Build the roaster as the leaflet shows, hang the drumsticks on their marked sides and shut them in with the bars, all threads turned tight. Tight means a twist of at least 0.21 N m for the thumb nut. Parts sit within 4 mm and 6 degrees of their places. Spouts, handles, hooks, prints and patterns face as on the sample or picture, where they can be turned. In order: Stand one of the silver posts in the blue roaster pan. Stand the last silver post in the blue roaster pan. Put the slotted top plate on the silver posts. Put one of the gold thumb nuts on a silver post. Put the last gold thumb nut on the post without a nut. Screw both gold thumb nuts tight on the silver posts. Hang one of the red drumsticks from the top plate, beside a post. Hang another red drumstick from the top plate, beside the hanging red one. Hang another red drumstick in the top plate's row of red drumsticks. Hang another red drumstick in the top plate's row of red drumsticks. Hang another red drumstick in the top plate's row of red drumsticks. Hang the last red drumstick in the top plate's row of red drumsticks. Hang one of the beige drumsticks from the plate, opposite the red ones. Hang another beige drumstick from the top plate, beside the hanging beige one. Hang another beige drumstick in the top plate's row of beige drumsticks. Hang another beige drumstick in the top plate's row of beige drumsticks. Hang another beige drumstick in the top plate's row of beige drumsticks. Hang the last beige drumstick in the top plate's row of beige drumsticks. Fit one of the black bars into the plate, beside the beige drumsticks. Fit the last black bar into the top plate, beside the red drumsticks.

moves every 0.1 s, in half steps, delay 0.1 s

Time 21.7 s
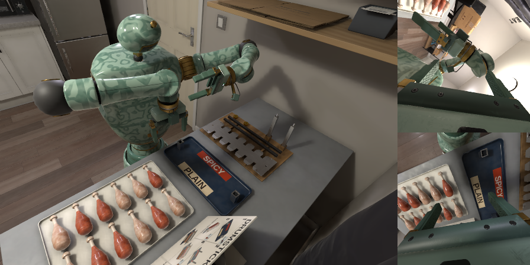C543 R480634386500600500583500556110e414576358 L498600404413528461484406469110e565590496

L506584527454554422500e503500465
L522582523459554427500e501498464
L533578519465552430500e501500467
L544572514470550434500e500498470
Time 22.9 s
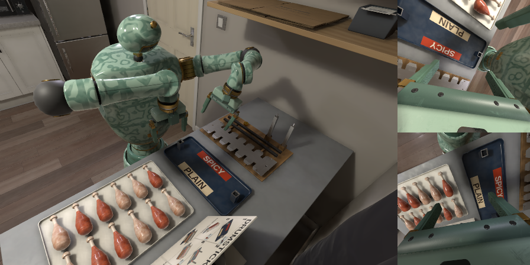C543 R480634386500600500583500556110e414576358 L528633408475597496424483563110e565592478

L544508493500522470500e497500478
L538504494500518474500e500506484
L532502495501514480500e500506488
L528502496502512484500e500504488
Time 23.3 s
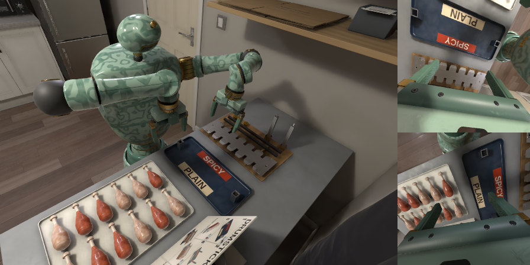C543 R480634386500600500583500556110e414576358 L535634407490599499430494571110e565593475

L524500496502510486500e499500490
L518500497500506488500e500500490
L512498496500504490500e501500492
L508498499501504494500e499500494
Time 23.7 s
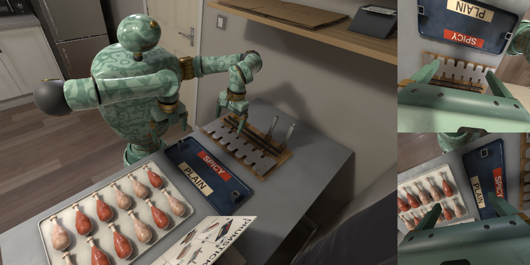C543 R480634386500600500583500556110e414576358 L539634406499600500434499575110e565594473

Le499500496
hold
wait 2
L500500500
R493500497 L509500503500500500460
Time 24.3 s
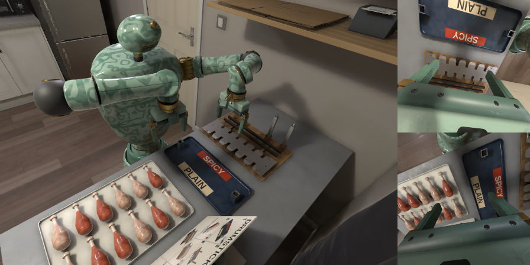C543 R480634386500600500583500556110e414576358 L540634406500600500435500576110e565594472

R485500492 L523500507500500500460
R467498481 L548502513500500500460
R444498466 L578506519500500498467
R426498454 L599506524
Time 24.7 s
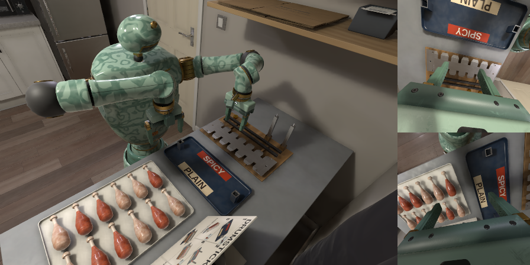C543 R473633382500600500583500556110e406576355 L550635409500600500435500576044e566594478

R417500448 L609506526
R415500448 L613508528
R418498450 L613508528
R433498457 L613508528
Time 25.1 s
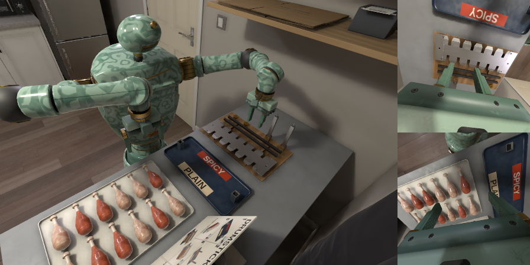C543 R456634371500600500583500556110e386579352 L574636414499600500435500576045e567595485

R453498471 L615508527
R474500486 L615508527
L617508525
R498498498 L613510526
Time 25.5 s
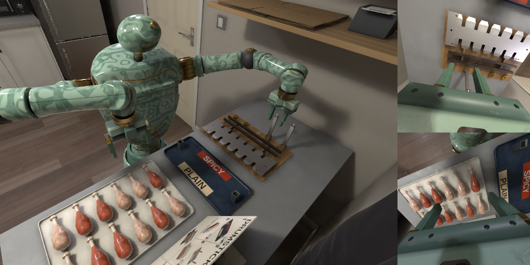C543 R449634367500600500583500556110e378580352 L601639421499600500435499576045e567595484

L611510526
L594508520
L567504514
L538502509499500496500
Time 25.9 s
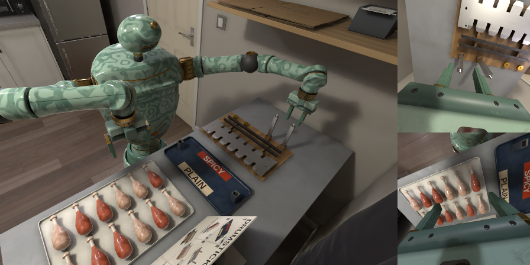C543 R449634367500600500583500556110e379580352 L617640425499600500435499576045e565596473

hold
L502498500
hold
hold
hold
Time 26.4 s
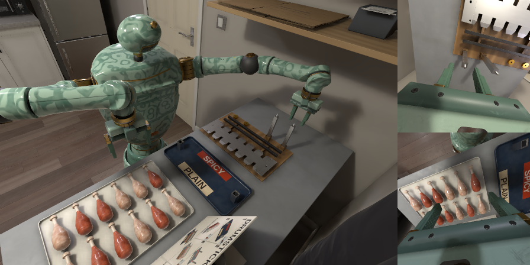C543 R449634367500600500583500556110e379580352 L619640425501600500435500576045e565596472

hold
R498498502
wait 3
L500510502
L501524504
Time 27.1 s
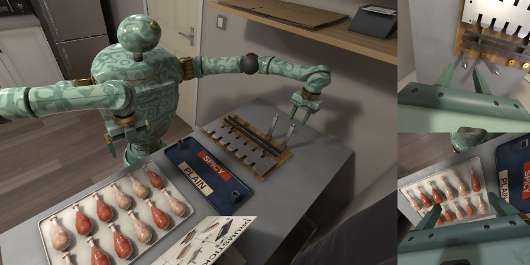C543 R449633367500600500583500556110e379580353 L619641425501600500434500576045e565597472

L501544506498500502500
L501560508
L501566506
L499562504
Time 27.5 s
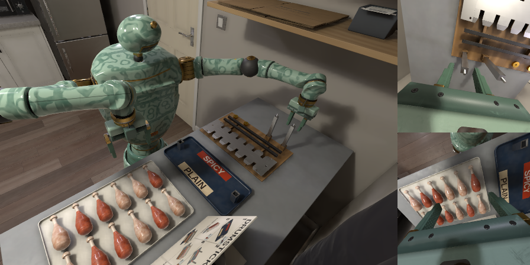C543 R449633367500600500583500556110e379580352 L620654426500600500435500576045e567602476

L498546502
L498528500
L500512500
hold
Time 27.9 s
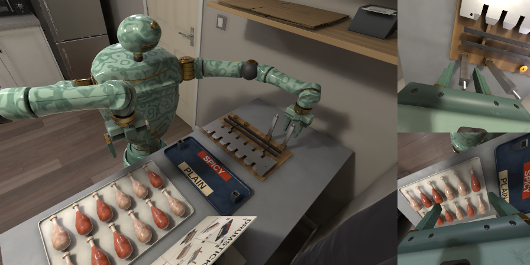C543 R449633367500600500583500556110e379580352 L620660426500600500435500576045e568606477

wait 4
L498498502
hold
hold
hold
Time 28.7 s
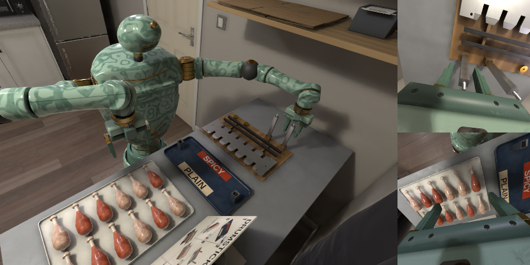C543 R449633367500600500583500556110e379580353 L620660427500600500435500576045e568606477

L500498500500500500460
L500498500500500500460
L498498500500500500463
hold
L500494502
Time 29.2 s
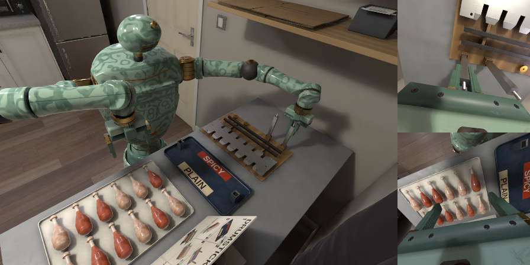C543 R449633367500600500583500556110e379580352 L620660426500600500435500576015e568606477

L500482502
L498462500
L498438500
L493426495
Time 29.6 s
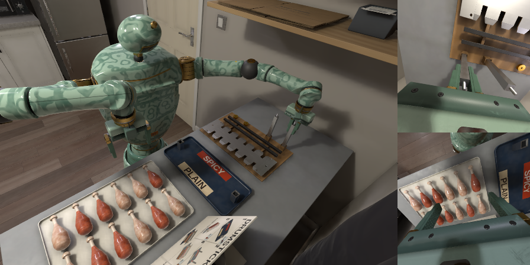C543 R449633367500600500583500556110e379580353 L620655427499600500435500576015e567602476

L483428484
R498500500 L467446469
L448470447
L433488433
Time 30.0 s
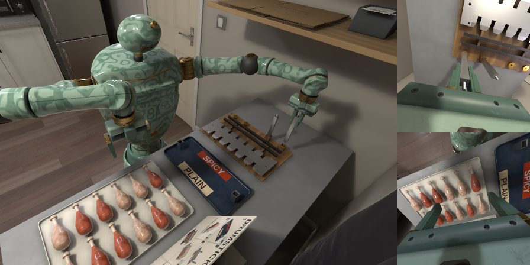C543 R449633367500600500583500556110e379580352 L615642422500600500434500575015e566597473

L426494424500502500500
L424498422
L422498423
L422498423
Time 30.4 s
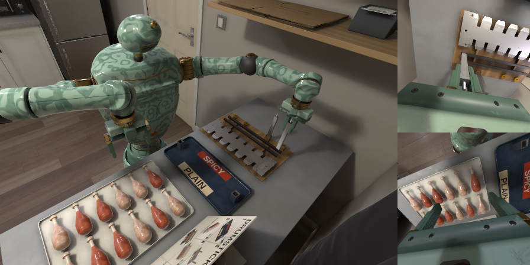C543 R449633367500600500583500556110e379580352 L597641403500600500435500576015e563596467

L424500424
L424500422
L424498422
L422498423
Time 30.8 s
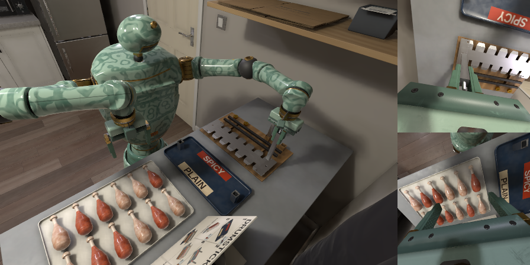C543 R449633367500600500583500556110e379580352 L583641389500600500435500576015e558595455

L424500424
L424500424
L424498422
L426500424500500500500
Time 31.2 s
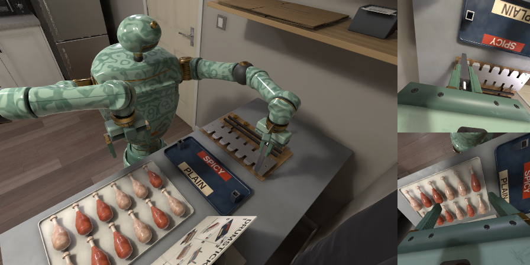C543 R449633367500600500583500556110e379580352 L567641372500600500435500576015e549595440

L426504426
L434508435
L446514447
L460518463
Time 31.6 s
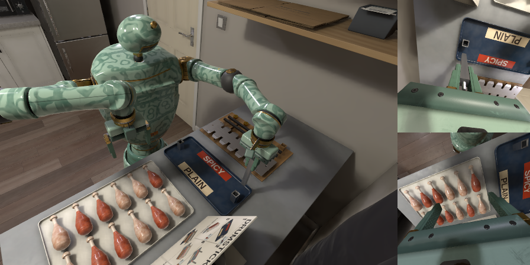C543 R449633367500600500583500556110e379580352 L551643356500600500435500576015e533598426

L472516478
L486506490
hold
L500498500500500502500
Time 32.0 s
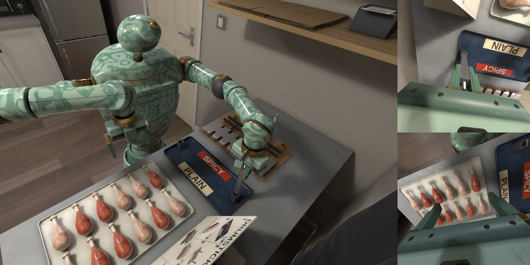C543 R449633367500600500583500556110e379580352 L547646353501600500435501576015e529600422

hold
L498500502
hold
hold
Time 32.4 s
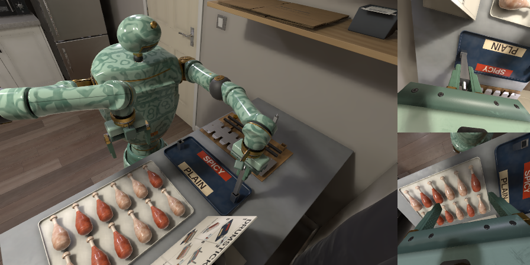C543 R449634367500600500583500556110e378580352 L547646353500600500435500576015e528600422

hold
hold
L500502502
L503508506498500500500
L505514507
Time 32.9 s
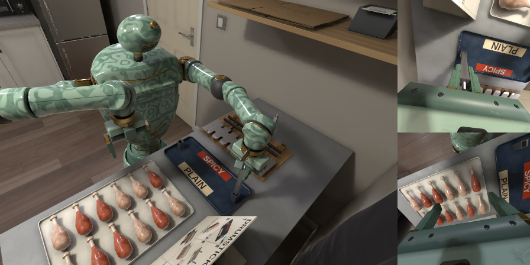C543 R449633367500600500583500556110e378580352 L548647353500600500435500576015e530600423

L505520505498498500500
L500526502
L498530502
L500534502
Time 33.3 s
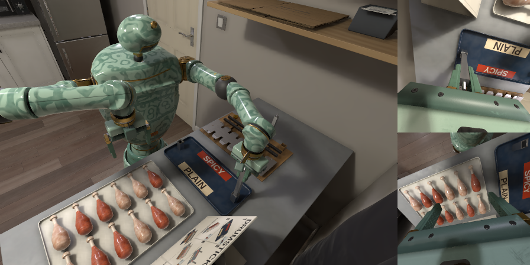C543 R449633367500600500583500556110e378580352 L548653354500600499435501576015e534603425

L500536502
L500534500
L500526500
L500514500
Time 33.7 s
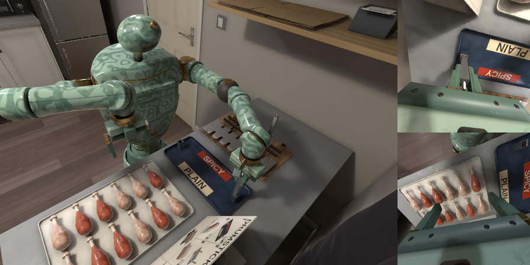C543 R449633367500600500583500556110e378580352 L548659354499600499435500576015e535607425

hold
L500500502
hold
hold
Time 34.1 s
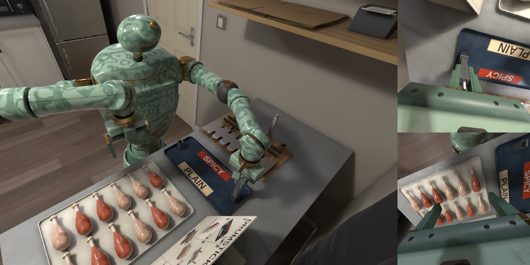C543 R449633367500600500583500556110e378580352 L548661354500600499435501576015e536607426

L500500500500500500529
hold
hold
hold
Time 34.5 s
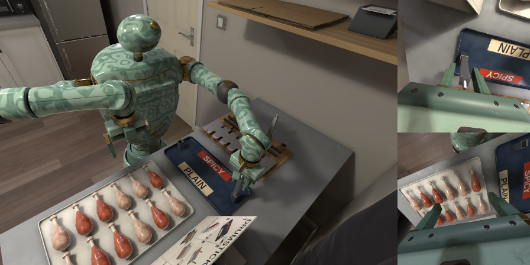C543 R449634367500600500583500556110e379580352 L548661354500600499435501576044e535607425

L500498502
L505490507e509502507
L514480514
L530468528502500498500
